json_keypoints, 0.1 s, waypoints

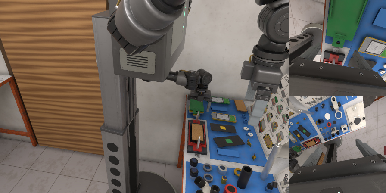R 380 -241 481, 0 0 -100, 0 -100 0, 110. L 231 324 68, 0 -1 -100, 99 15 0, 104. Base. Camera 267 -738 775, -28 80 -53, 94 34 1
{"right": {"points": [379.8, -240.5, 600.6, 379.8, -175.5, 480.6, 379.8, -305.5, 480.6]}, "left": {"points": [231.2, 324.8, 187.5, 292.4, 333.2, 67.5, 170.0, 314.4, 67.6]}, "base": [0.0, 0.0, 0.000]}

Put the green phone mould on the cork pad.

{"right": {"points": [380.2, -240.2, 600.7, 380.3, -175.3, 480.7, 380.2, -305.3, 480.8]}, "left": {"points": [217.8, 399.8, 183.6, 279.1, 409.2, 63.6, 156.6, 390.6, 63.5]}, "base": [0.1, 0.0, 0.000]}
